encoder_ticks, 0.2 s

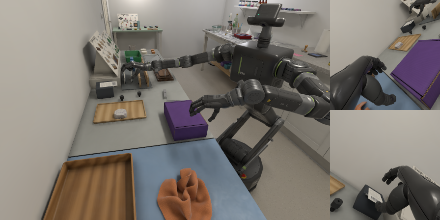R joints 54 56 -41 79 -5 -25 69, 708 -475 142, 77 -16 -62, 60 -12 79, 56, tips 15 12 124, 24 83 126, 7 82 125, -10 40 66, -22 39 60. L joints 88 50 -73 90 95 -45 -10, 608 160 158, 22 -27 -94, -66 67 -34, 69, tips 15 -4 124, 21 -89 125, 4 -89 125, -13 -89 122, -27 -91 109. Torso joints 232. Base. Camera 1078 614 590, -44 -71 -54, -85 52 1
2659,2687,1587,2950,1990,1766,2838,56,15,12,124,24,83,126,7,82,125,-10,40,66,-22,39,60,3054,2620,1221,3073,3134,1534,1937,69,15,-4,124,21,-89,125,4,-89,125,-13,-89,122,-27,-91,109,232,0,0,2048

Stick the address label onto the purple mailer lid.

2630,2658,1652,2884,1907,1819,2867,56,15,11,125,24,82,126,7,81,125,-10,40,66,-21,39,59,3002,2613,1297,2971,3287,1514,1686,69,15,-4,124,21,-89,125,4,-88,125,-13,-89,122,-27,-91,109,232,0,0,2048
